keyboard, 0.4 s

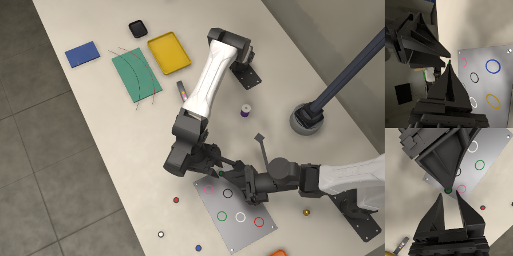R 80 997 293, 26 95 -14, -34 -5 -94, 32. L 102 1003 285, -91 42 -4, 42 91 -4, 2. Camera 1085, 0 92 40, 100 0 0

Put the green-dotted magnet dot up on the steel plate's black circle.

R> a65 r16 w30 e10 x1 L> d20 f49 s35 i3 q3 l7 x2
